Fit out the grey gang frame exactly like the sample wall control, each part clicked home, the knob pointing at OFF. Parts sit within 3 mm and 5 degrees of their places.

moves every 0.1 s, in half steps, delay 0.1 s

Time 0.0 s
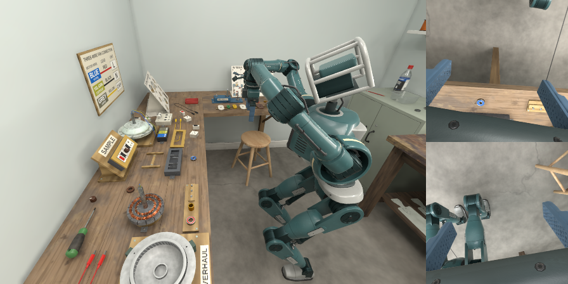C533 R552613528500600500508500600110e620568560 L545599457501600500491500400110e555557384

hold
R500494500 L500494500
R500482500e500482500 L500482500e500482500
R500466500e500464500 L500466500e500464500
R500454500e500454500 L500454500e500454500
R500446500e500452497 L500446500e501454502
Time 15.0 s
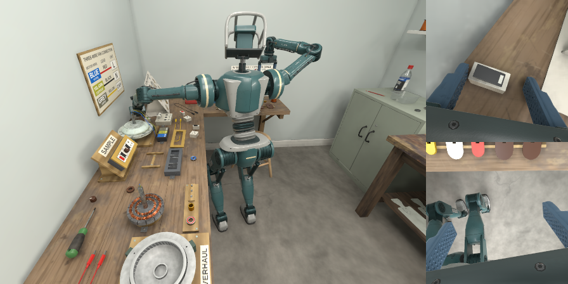C533 R601593623500600500596500529110e655548572 L352666598463573558589509545070e407592508

hold
hold
hold
hold
hold
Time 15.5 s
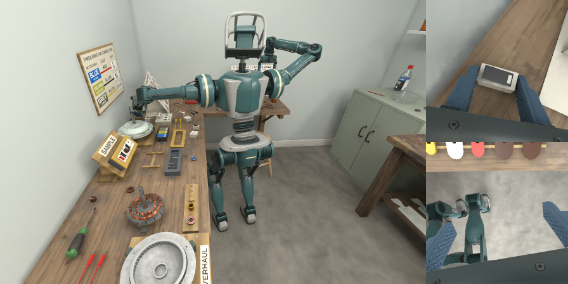C533 R601593623500600500596500529110e655548572 L352666598463573558589509545046e407592509

hold
hold
L503488495
L510474487
L517456479
L527446476
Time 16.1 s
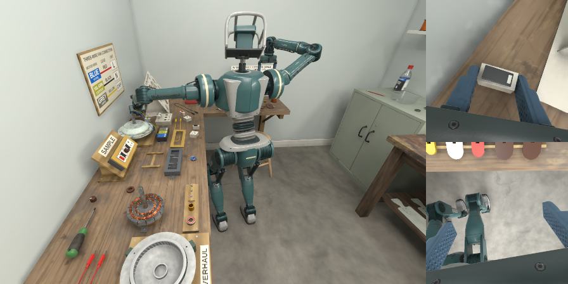C533 R601593623500600500596500529110e655548572 L353663596463573558589509545046e407592506

L538436474
L551428474
L566426477
L576430483
L578432489
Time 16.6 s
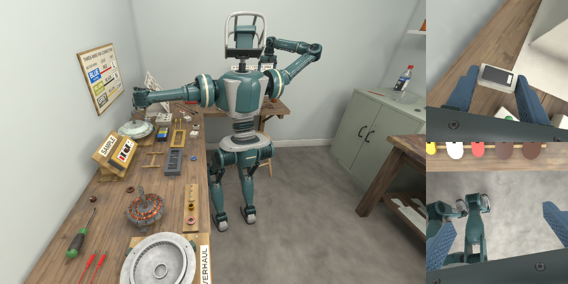C533 R601593623500600500596500529110e655548572 L367644589463572558589510545046e411589489

L579432493
L576432505e509506485
L575430517e498506504
L568428530
L564428538
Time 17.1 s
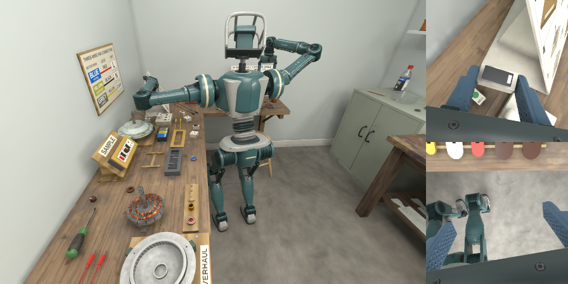C533 R601593623500600500596500529110e655548572 L386626590463572558589510545046e413590483

L557432542
L550440540
L539452530
L528466521
L514482512
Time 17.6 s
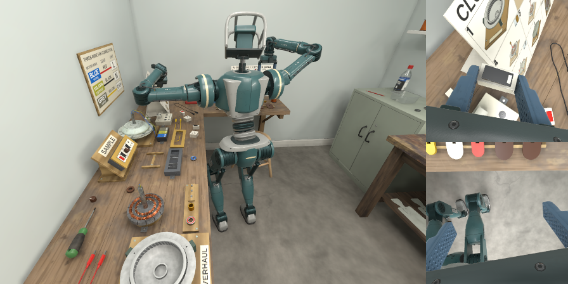C533 R601593623500600500596500529110e655548572 L399610599463573558589510545046e409587494

L505494506
hold
hold
hold
B500500502
B499499509
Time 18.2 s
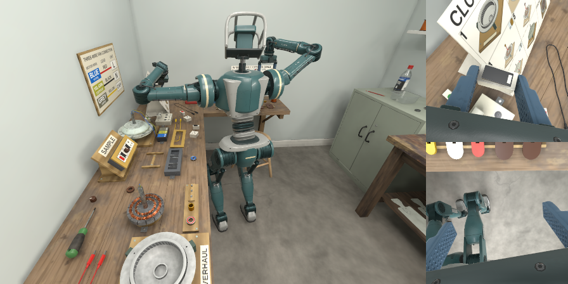C533 R601593623500600500596500529110e655548572 L401609601463573558589509545046e409587497

B499499519
B499499529
B499498538
B498498546
B498497554
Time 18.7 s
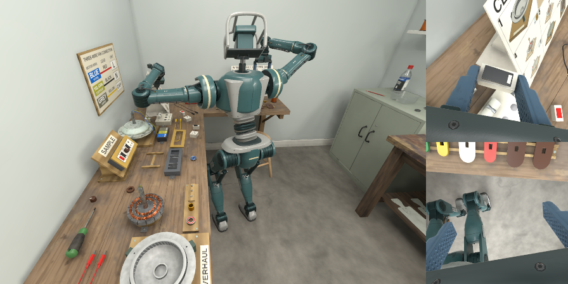C533 R591593628500600500592500538110e651548580 L394609586458573554584509553046e411587486

B498497562
B497497569
B497497573
B497496578
B497496580
